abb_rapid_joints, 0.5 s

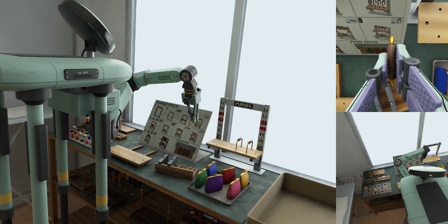R joints -33 115 68 112 78 98 -83, 648 -201 1027, 34 0 -94, -1 -100 -1, 10. Torso joints 599. Base. Camera -483 -876 1354, 78 58 -23, 61 -79 6
MoveAbsJ [-32.8,114.6,67.7,111.6,78.3,98.1,-82.9], vmax, fine, tool0;
g_MoveTo 9.9;
Set_torso [598.7];
Set_base [0.0,0.0,0.0];

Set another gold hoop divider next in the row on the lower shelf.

MoveAbsJ [-12.0,113.2,78.7,94.4,85.8,96.7,-83.4], vmax, fine, tool0;
g_MoveTo 0.0;
